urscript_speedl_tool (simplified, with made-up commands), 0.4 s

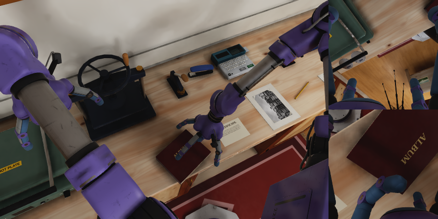R 152 931 360, -28 92 -28, -66 3 75, 195, tips 0 -117 176, 140 0 161, 0 122 173, 26 0 113. L -280 545 279, 0 100 1, 77 0 64, 195, tips 0 110 179, 110 0 179, 0 -110 179, -110 0 179. Camera 979, 0 86 51, 100 0 0

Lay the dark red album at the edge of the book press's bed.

right: speedl(in_tool([-0.019, -0.002, 0.032, 0.00, 0.00, 0.00]), a=5)
right: rq_move(0)
right: set_thumb([0.000, 0.000, 0.000])
right: set_index([0.000, 0.000, 0.000])
right: set_middle([0.000, 0.000, 0.000])
right: set_ring([0.000, 0.000, 0.000])
left: speedl(in_tool([0.000, 0.000, 0.000, 0.00, 0.00, 0.00]), a=5)
left: rq_move(0)
left: set_thumb([0.000, 0.000, 0.000])
left: set_index([0.000, 0.000, 0.000])
left: set_middle([0.000, 0.000, 0.000])
left: set_ring([0.000, 0.000, 0.000])
